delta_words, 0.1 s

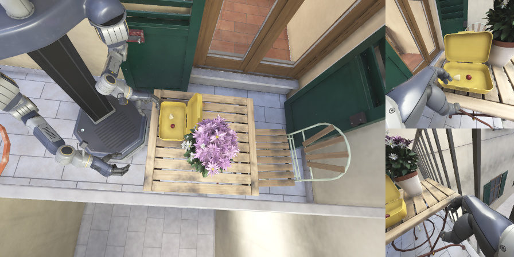R -209 978 146, 68 62 40, 57 -10 -81, 56, tips 14 11 124, 24 82 126, 7 82 125, -10 40 66, -21 39 59. L -94 917 388, 30 87 -39, -86 7 -50, 60, tips 15 -10 124, 24 -84 125, 6 -85 125, -10 -40 66, -21 -39 60. Camera 1710, 12 94 31, 99 -13 0

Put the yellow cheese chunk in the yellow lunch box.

R right 0 open 1t500500501i500500500m500499500r500500500l501500500 L left 37 down 2 near 1 tipnear 1 cw 1 tipright 1 open 1t500500500i500500500m500500500r500499499l500500500
